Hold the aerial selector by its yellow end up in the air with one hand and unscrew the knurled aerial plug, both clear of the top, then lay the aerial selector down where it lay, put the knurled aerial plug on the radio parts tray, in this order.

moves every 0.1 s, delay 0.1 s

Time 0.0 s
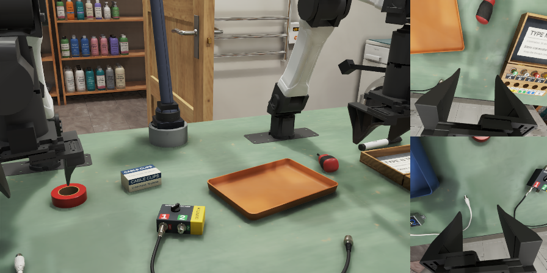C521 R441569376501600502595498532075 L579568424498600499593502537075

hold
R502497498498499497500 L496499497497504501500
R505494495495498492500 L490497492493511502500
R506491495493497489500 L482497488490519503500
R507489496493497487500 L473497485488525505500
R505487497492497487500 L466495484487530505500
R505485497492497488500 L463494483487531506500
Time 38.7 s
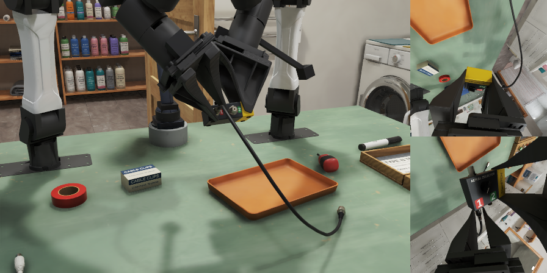C521 R507547396568569476572442538010 L515551409464578448525454415050

hold
R499493505499500498500 L493486490495500503500
R503488505498496493500 L489481489491504507500
R507482506498491486500 L484475487487509513500
R510477507498488478500 L481471485484514519500
R512471508499484472500 L477469485480519524500
R514467510499482467500 L475466485478522528500
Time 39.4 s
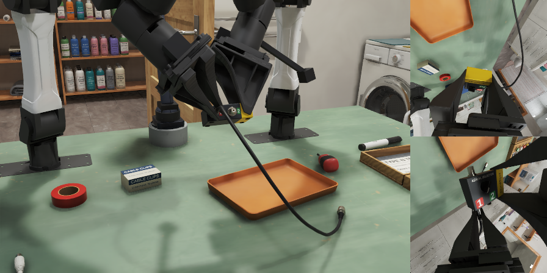C521 R507547396574564480566436539010 L515552409457574449525455414050

R514464509499480464500 L474464486476523531500
R512468508500479463500 L472468486477524533500
R511473507501479462500 L471474486478524535500
R508474507502479462500 L471476488479525536500
R505473507502479463500 L473477491479526536500
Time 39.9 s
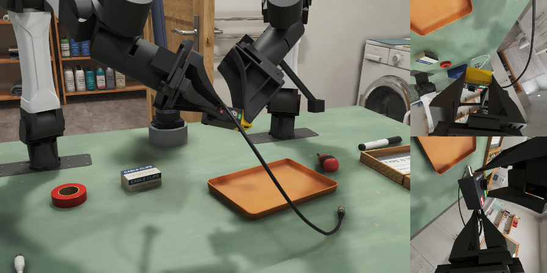C521 R508545396592538495536418545010 L514554406431553451526454415050

R503471508501479463500 L475476495479526535500
R501475507501480465500 L477481497480526533500
R498494503505484472500 L482500499486522531500
R496512499509489479500 L487518500493519528500
R496515499509492486500 L491518503496514521500
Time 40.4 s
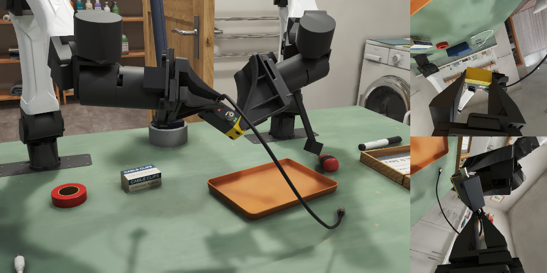C521 R508543396599505513499410544010 L511558404411521460527454416050

R496509499 L493508504
L494494504494508509500
hold
hold
hold
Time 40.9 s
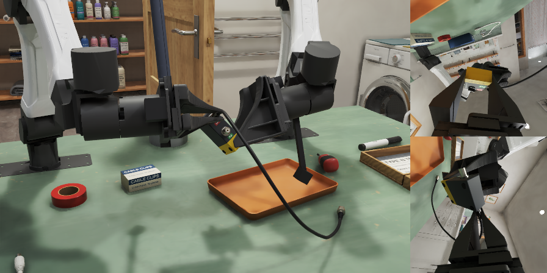C521 R508546397598498518491408538010 L510561404407511465527457414050

hold
hold
R501502494499505507520 L502497503499500495500
R503505492497509514526 L506499505501496488500
R502508492496512522500 L510499508504492481500
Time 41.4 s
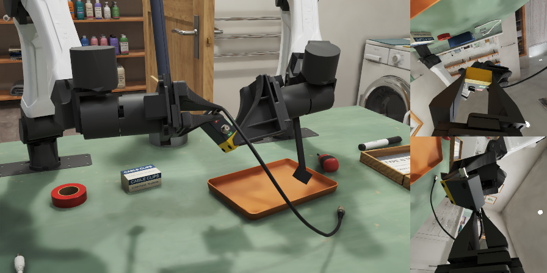C521 R508548397599501517494407538034 L510563405407513466526459413050

R500505494494513526500 L514491507503489475500
R497503496492513528500 L515478504500488472500
R495506500493513530500 L515472503499487470500
R492510501494514532500 L517473503500486470500
R489511500494515534500 L519475504501484470500
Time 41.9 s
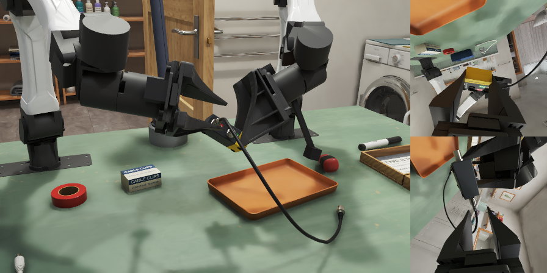C521 R509547395596527503523412542036 L513561408419540456526458413050

R487510499494515534500 L519481503504483470500
R486510497494515534500 L519485502506483471500
R485512497494515534500 L519483501506483471500
R484514497495515534496 L518480500505483471500
R485513499497516532500 L515476499504482471500
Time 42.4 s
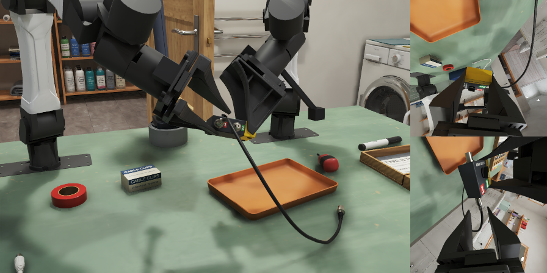C521 R508550394581557487557428540034 L517557410444566450526457414050

R487508501498516529494 L510475498504483472500
R491497504497512519500 L501478496502487479500
R495488507496508510500 L495478493499492488500
R497489509498504504500 L492482492497496496500
R499492509499501501500 L492485491496499500500
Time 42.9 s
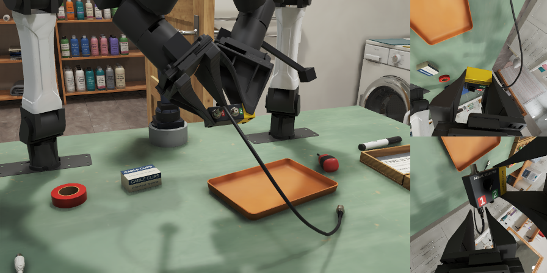C521 R506548396567570476573442537028 L516551409464577447525454415050

R500490507 L492487491496500502500
R499490506
R499490505499501498472
hold
hold
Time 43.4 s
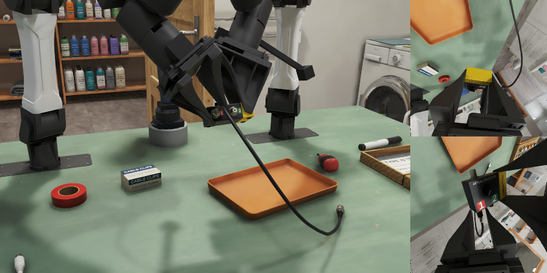C521 R507548397568570477573442538010 L515551409464578448525454415050

hold
R498490503499500498500 L493484490494501503500
R503485503498496492500 L489479489491505507500
R507479503497492485500 L484473487487509513500
R510473504497488477500 L480470485484514519500
R513468506498485471500 L475467485480519524500
R514465507498482466500 L474465486478522529500
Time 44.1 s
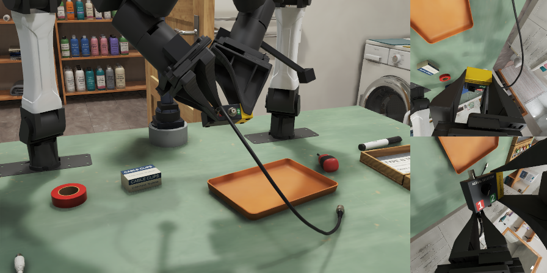C521 R507548397574564480566436539010 L515551408457574448525454414050

R515464507498480464500 L473464487477523531500
R514468506499480463500 L471469488478524534500
R512472504501479462500 L471474488479525536500
R509473504501480462500 L471477490479526536500
R506472504502480462500 L473477493479526536500
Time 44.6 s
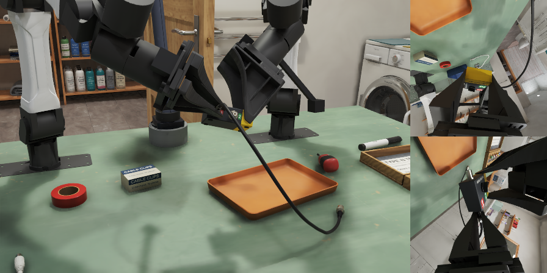C521 R508546397592539496536419545010 L514554406431553450526454415050

R504471505501480462500 L475477497479526535500
R501476506502481465500 L477482500481526533500
R499493502505485471500 L482500500487523531500
R497510498509490479500 L487517500493519528500
R497514497509494486500 L491518502496515521500
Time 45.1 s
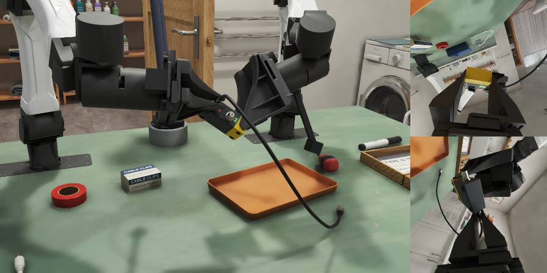C521 R509544397599505514498410544010 L511558404411521460527454415050

hold
R497495497
L495485503
hold
hold
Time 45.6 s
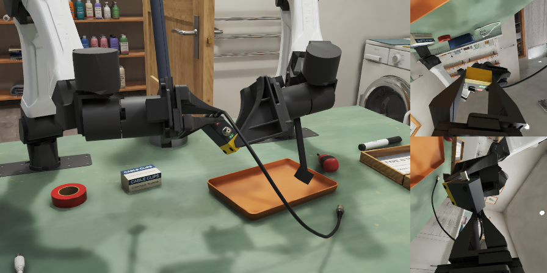C521 R508546398598498519491408539010 L510561404407512465527457414050

hold
hold
R499500494500503501520 L498496504496503501500
R501502490499506507500 L501497504498500495500
R502504486498510514515 L504499505500496488500
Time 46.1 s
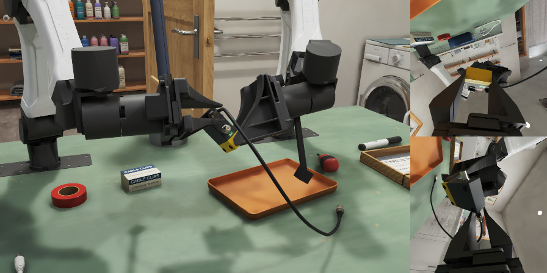C521 R508547398598498518491408539030 L510561404407511466526457414050

R502507487497512521500 L509499508503492481500
R500503490494513525500 L513492509503489476500
R497501495492513528500 L514480506500488473500
R494505499492514530500 L515474503499487471500
R492507502493514532500 L518472502500485470500
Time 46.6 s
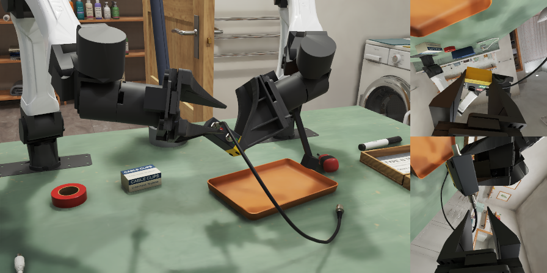C521 R509547394598521505517411542036 L513563408416534459526459413050

R489508501494515533500 L519473502501484470500
R487509499494515534500 L519478502504483470500
R486510496494515534500 L519483501506483471500
R485513497495515534500 L518483501506483471500
R484516498496515534496 L518481501506483471500
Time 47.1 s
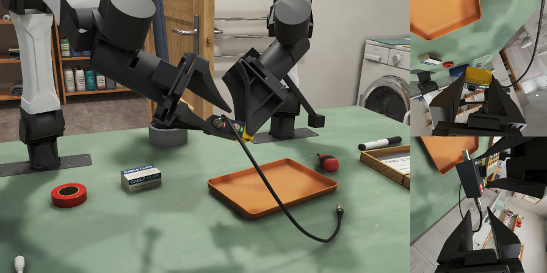C521 R508549394585551490551424541036 L516558409438561451527457414050

R484514500497516532500 L514477500505482471500
R487509502498516529496 L509476498504483472500
R492497505497512519500 L501477496502487479500
R495487506496508510500 L495477493498492488500
R498489508498504504500 L493481492497496496500
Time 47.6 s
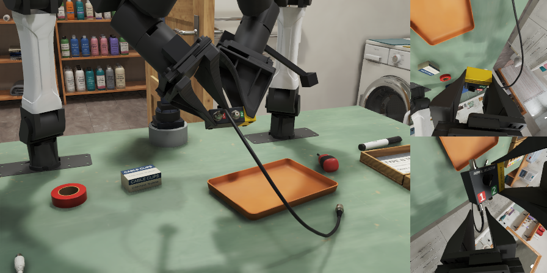C521 R507548395569569477572441538028 L516551409463577448525454415050

R499492508499501501500 L492484491496499500500
L493487490496500502500
L493487490
R499491504
R499491504499501499472
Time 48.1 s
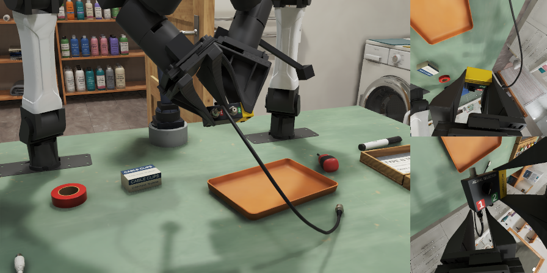C521 R507548396568570476573442538028 L515551409464578448525454415050

hold
R498491504499501499500
R498491503
R499490503499500498500 L493485490494500503500
R503485503498496492500 L489480489491504507500
R508479503497492485500 L485474487487509513500
R511474504498488478500 L481470486483514519500
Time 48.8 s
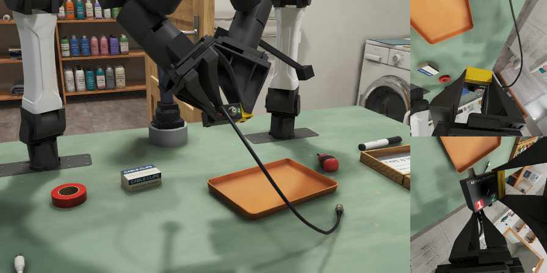C521 R507548396568569477572441538010 L515551409464578448525455414050

R514469506498484471500 L477467485480519524500
R515466508499482467500 L475465486478522528500
R514465508499481464500 L473464487476524531500
R512469507500480463500 L471469487477525533500
R510473505501480463500 L471474487479525535500
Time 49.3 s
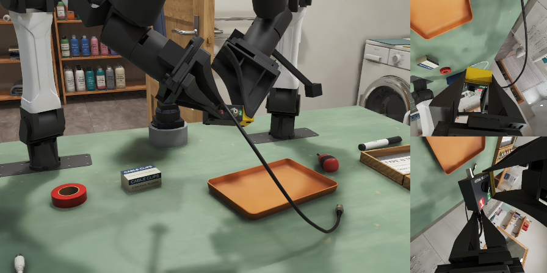C521 R508546396586550489549425544010 L515553408443563448526454415050

R508474505502480463500 L471476489479526536500
R505472505501480463500 L472476491479526535500
R503472506501480463500 L475477495478527535500
R500477506502480465500 L477482498480526533500
R498495502506485472500 L482501499487523531500
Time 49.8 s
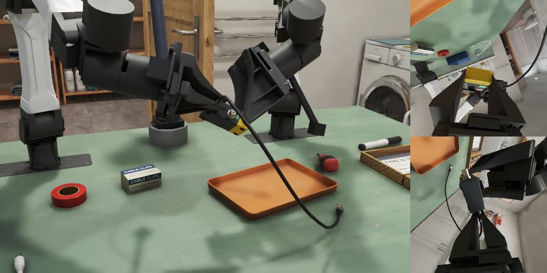C521 R509542397598516507511412547010 L513554405417533455527452416050

R497511498509489479500 L487518500493519528500
R497514497509494486500 L491517502496515521500
L493508504
R497495498502499493500 L494494504494508509500
hold
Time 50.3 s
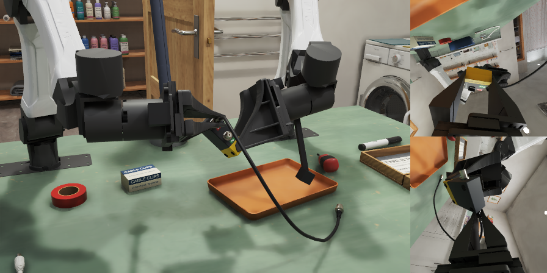C521 R509548397598500517493408538010 L511563404407513465527459413050

hold
hold
hold
hold
R500500491499506506520 L501496503498500495500
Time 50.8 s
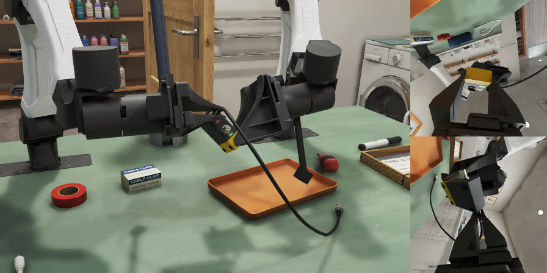C521 R509546397598497519490408539010 L510561404407511466527457414050

R501503487497510514526 L505498504501496488500
R500507488496513521500 L510499507503493481500
R498505491494513526500 L514491508503489475500
R496503496492513528500 L515479505500488472500
R493506499493513531500 L516473504499487470500
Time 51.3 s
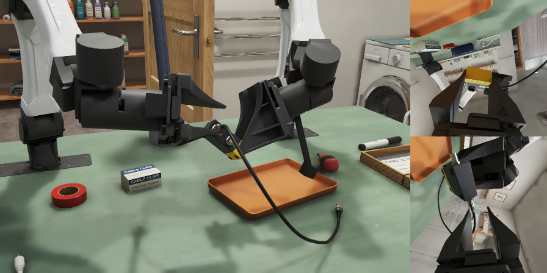C521 R509547394599515508510409541036 L513564407413529461527461412050

R492510502494514532500 L517473504500486470500
R490510502494515533500 L519475504501484470500
R487510500494515534500 L519480504504484470500
R485510498494515534500 L518484503506483471500
R484511496494515534500 L518483501506483471500
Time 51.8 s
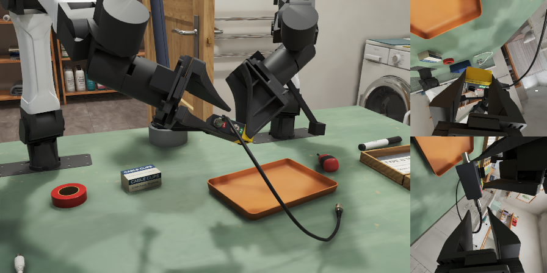C521 R509549394588546493545421541036 L516560409433557452527458413050

R483513496495515533496 L517480500505483471500
R485512499497516532500 L514476499504482471500
R487508502498516528496 L509474498504483472500
R492496506497512519500 L501476495502487480500
R495488508497508510500 L495476492498492488500
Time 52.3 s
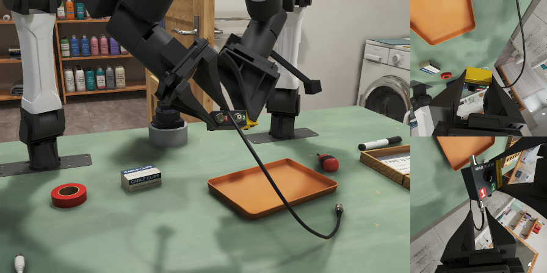C521 R507548395571567478569439538028 L517553409460576448525455414050

R497490508498504504500 L493481491496496496500
R499492508499501501500 L492486491496499500500
L492488491
hold
hold
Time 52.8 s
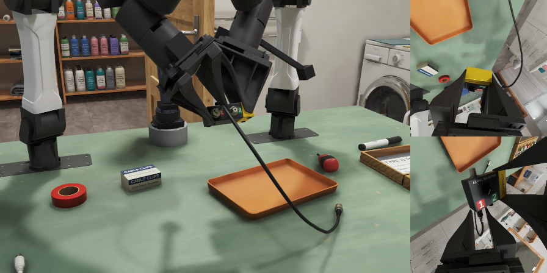C521 R507548396568570476573442537028 L516551409465578448525454415050

R499491504499500499472
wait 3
R499491503499500498500 L493485491494500503500
R503486503498496492500 L489480489491504507500
R508480502497492485500 L484474488487509513500
R511474503497488478500 L481471487484514519500
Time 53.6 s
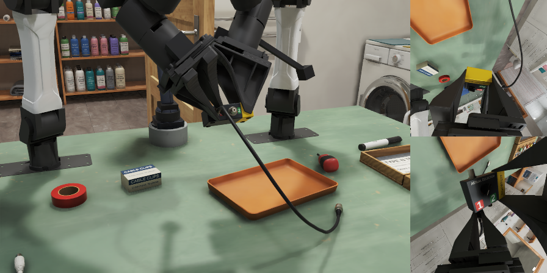C521 R507548396568570477572442537010 L515551409464578448525454415050

R514469506498484471500 L477468486480519525500
R515465507498482467500 L474466487478522529500
R514464507498481464500 L472465487476524531500
R513468506499480463500 L471470487478525533500
R511473505501480463500 L470475488479525535500
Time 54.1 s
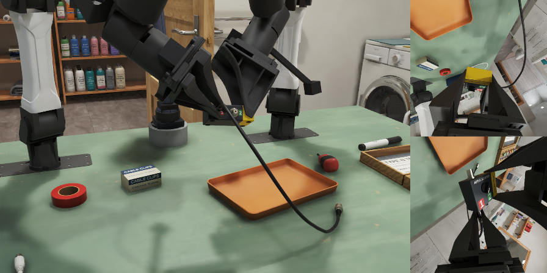C521 R508546396586550489550425544010 L515553407443563448525454415050

R508473504502480462500 L471477490480526536500
R506471504502480462500 L472477493479526536500
R504470505501480462500 L474477497479527535500
R501474505502481465500 L477481500481526533500
R498492502505485471500 L480500501487523531500
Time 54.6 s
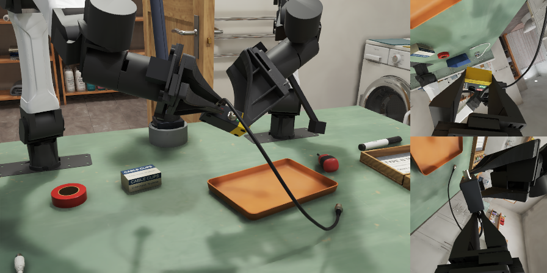C521 R509543396598520506515413547010 L513554405420536453527452416050

R497510499509490479500 L485518502493520528500
R496514498 L489520505496515521500
R497508498506497491500
hold
hold
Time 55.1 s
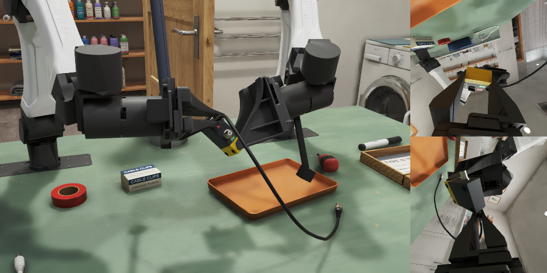C521 R509549397598501517495408538010 L511563404408514464528459413050

hold
hold
hold
hold
hold
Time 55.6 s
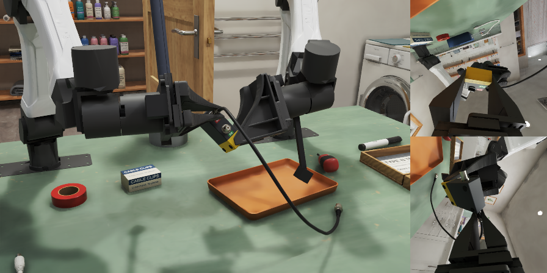C521 R508546397598497519490409539010 L510561404407511465528456414050

hold
R500502490499506507520 L500499504499501495500
R501505486498510514526 L504501506501497488500
R501509486497513522500 L509502509504493480500
R499504487495515526500 L514494510504491475500
R496498489493516528500 L515486511503490472500
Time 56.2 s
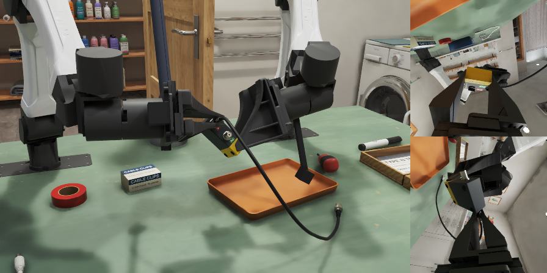C521 R509550397598509515502408538018 L511564405410520462528459413050

R494499494492515529500 L516481508502488471500
R491506498493515532500 L517477506502486470500
R490510501494515533500 L519474504502484470500
R488511500495515534500 L519477503503483470500
R486511498495515534500 L519481501505483471500
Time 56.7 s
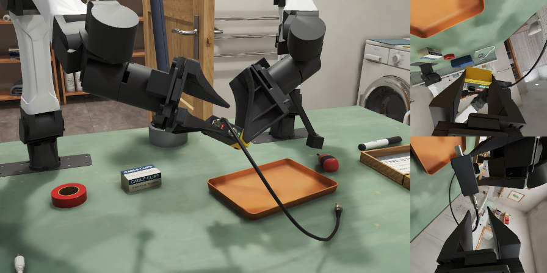C521 R509548394593537498534416542036 L515561409426549454526458413050

R485512496495515534500 L518482501506483471500
R484514496495515534496 L517480501505483472500
R485513500497516532500 L514476500504482471500
R487511503498516529495 L509476499504483473500
R492499506497512519500 L501479497502487480500
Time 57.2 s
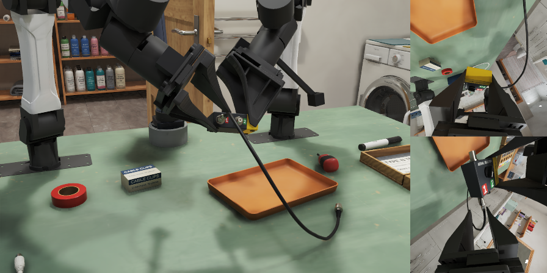C521 R507548393576563482564434539027 L517555410452571448526455414050

R496488509496507510500 L495479493499492488500
R498489509498503504500 L493482492497496496500
R499491508499501500500 L492484491496499500500
R500490506
R500490505 L493486491
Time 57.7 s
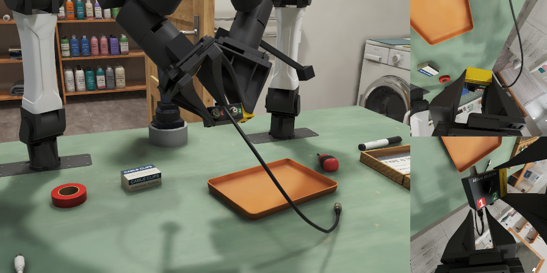C521 R507548396567570477573443538027 L516551410465578448525454415050

R499490505499501498473
hold
L493487491
R498491503499501499500
R499490503499500498500 L493485491495501503500
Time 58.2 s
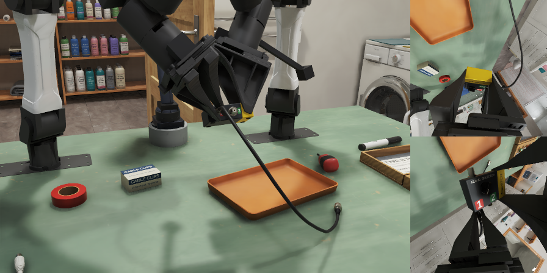C521 R507548397568570477572442538010 L515551410464578448525454415050

R503485502498496492500 L489480489491505507500
R508479502497492485500 L484474487487509513500
R511473503497488478500 L481470485484514519500
R514468505498485471500 L476468484480519524500
R514465507498482466500 L474466485478522529500
R514464507498481464500 L473465486477524531500
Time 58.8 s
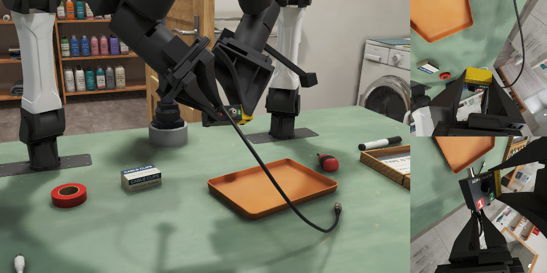C521 R508547396578561483562432540010 L516552408453571448525454415050

R513468506499480463500 L471469487478525534500
R511473504501480462500 L470474488479525535500
R509473504501480462500 L470476490479526536500
R506472505502479462500 L471476493479526536500
R503471506501479463500 L473476496479526535500
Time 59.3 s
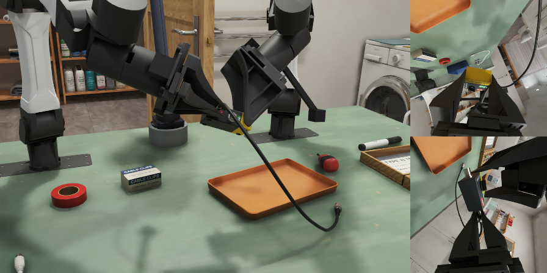C521 R509545396595531499528416546010 L513555405426547451526453416050

R500474506501480465500 L476480500480526533500
R498493502505485472500 L480499502486523531500
R496511498509489479500 L485517504493520528500
R496515497509494486500 L489518506496516521500
R496508497506497491500 L491509507
